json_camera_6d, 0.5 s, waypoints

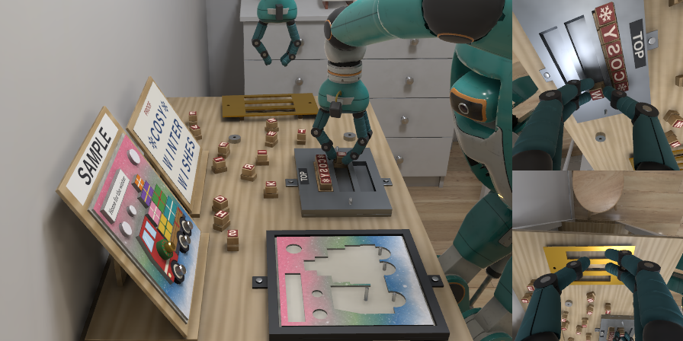R 47 -263 1402, 0 87 49, 100 -5 8, 21, tips 0 -20 146, 12 18 147, -12 19 147. L 157 -33 1113, 3 88 48, -94 -15 32, 14, tips 0 16 146, 12 -13 147, -12 -16 147. Base. Camera 1408, -1 -87 -49
{"right": {"position": [0.047, -0.263, 1.402], "rotation": [-0.098, -0.483, 0.870, 0.995, -0.049, 0.085], "gripper": 0.021, "thumb": [0.000, -0.020, 0.146], "index": [0.012, 0.018, 0.147], "middle": [-0.012, 0.019, 0.147]}, "left": {"position": [0.157, -0.033, 1.113], "rotation": [-0.351, 0.457, -0.817, -0.936, -0.147, 0.320], "gripper": 0.014, "thumb": [0.000, 0.016, 0.146], "index": [0.012, -0.013, 0.147], "middle": [-0.012, -0.016, 0.147]}, "base": [0.000, 0.000, 0.000]}

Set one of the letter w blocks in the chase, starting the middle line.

{"right": {"position": [0.048, -0.264, 1.401], "rotation": [-0.098, -0.482, 0.870, 0.995, -0.049, 0.085], "gripper": 0.022, "thumb": [0.000, -0.020, 0.146], "index": [0.012, 0.018, 0.147], "middle": [-0.012, 0.019, 0.147]}, "left": {"position": [0.157, -0.031, 1.116], "rotation": [-0.351, 0.459, -0.816, -0.936, -0.140, 0.324], "gripper": 0.012, "thumb": [0.000, 0.015, 0.145], "index": [0.012, -0.013, 0.147], "middle": [-0.012, -0.015, 0.147]}, "base": [0.000, 0.000, 0.000]}
